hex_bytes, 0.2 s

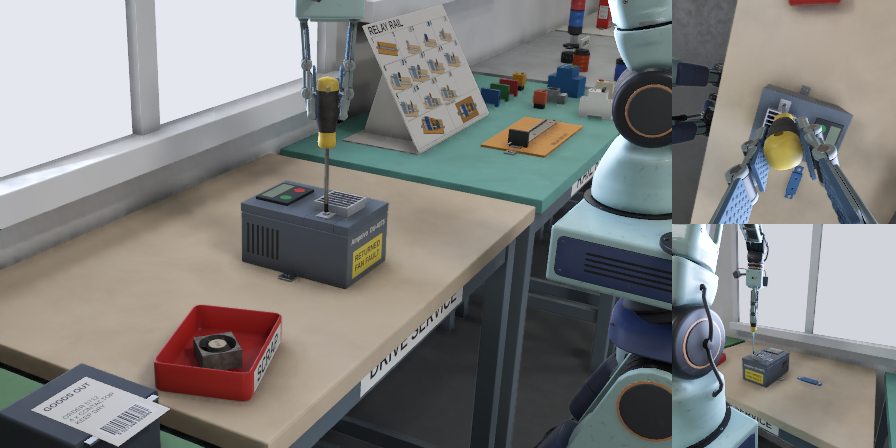R -4 321 1291, 1 100 -4, -100 1 -4, 31. Base. Camera 593, 1 36 93, 100 -3 0

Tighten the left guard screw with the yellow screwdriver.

7EF8098007BD801D75D66800800800
